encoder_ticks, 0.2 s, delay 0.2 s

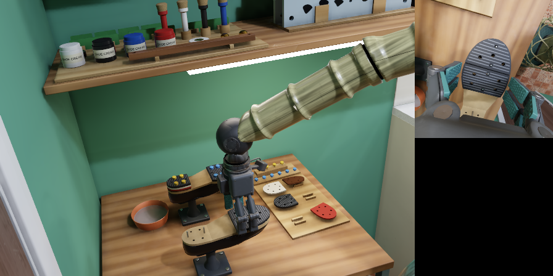R joints 155 -6 51 102 -18 -58 151, 537 224 150, -1 0 -100, -100 3 1, 94. Torso joints 401. Base. Camera -200 464 792, 86 -20 -46, -28 -96 -10
3807,1979,2628,3208,1843,1383,3763,94,401,0,0,2048

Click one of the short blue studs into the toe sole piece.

3809,2002,2622,3202,1836,1360,3728,94,401,0,0,2048
